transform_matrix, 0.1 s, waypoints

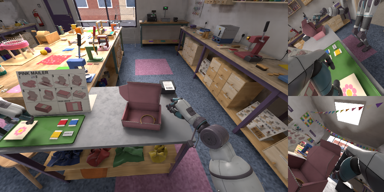R 617 -147 139, 68 40 -62, 54 30 78, 0, tips 20 48 154, 25 63 155, 9 54 93. L 546 684 80, 0 13 -99, -7 99 13, 25, tips 24 -27 133, 25 -89 135, 8 -54 93. Base. Head 0 42. Camera 197 0 602, 74 0 -67, 0 -100 0
right matrix: -0.498 0.543 0.676 0.617 0.867 0.300 0.398 -0.147 0.013 0.784 -0.620 0.139; gripper: 0.000; thumb: 0.020 0.048 0.154; index: 0.025 0.063 0.155; middle: 0.009 0.054 0.093
left matrix: -0.998 -0.065 -0.002 0.546 -0.065 0.990 0.127 0.684 -0.007 0.127 -0.992 0.080; gripper: 0.025; thumb: 0.024 -0.027 0.133; index: 0.025 -0.089 0.135; middle: 0.008 -0.054 0.093
base: 0.000 0.000 0.000
head: 0.000 0.733

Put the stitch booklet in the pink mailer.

right matrix: -0.498 0.539 0.679 0.618 0.867 0.300 0.398 -0.146 0.011 0.787 -0.617 0.139; gripper: 0.001; thumb: 0.021 0.051 0.154; index: 0.025 0.064 0.155
left matrix: -0.998 -0.064 -0.005 0.548 -0.064 0.988 0.138 0.699 -0.004 0.138 -0.990 0.061
base: 0.000 0.000 0.001
head: -0.018 0.730
